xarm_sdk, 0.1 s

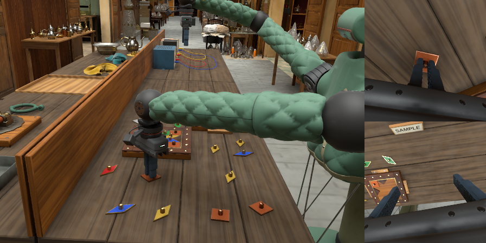R 686 -470 1131, 0 0 -100, 0 -100 0, 110. L 835 291 838, 0 0 -100, 59 -80 0, 11. Base. Camera 812 1147 1318, -7 -93 -35, -100 7 3
right.set_servo_cartesian([686.2, -469.9, 1130.9, -179.9, 0.1, 0.0])
right.set_gripper_position(850)
left.set_servo_cartesian([834.5, 290.7, 838.0, -179.8, -0.1, 36.4])
left.set_gripper_position(87)
base.move(0.0, 0.0, 0.0)

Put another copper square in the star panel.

right.set_servo_cartesian([686.4, -469.7, 1130.8, -179.9, 0.1, 0.0])
left.set_servo_cartesian([834.2, 289.8, 852.6, -179.9, 0.0, 36.4])
left.set_gripper_position(2)
base.move(0.0, -0.1, 0.0)
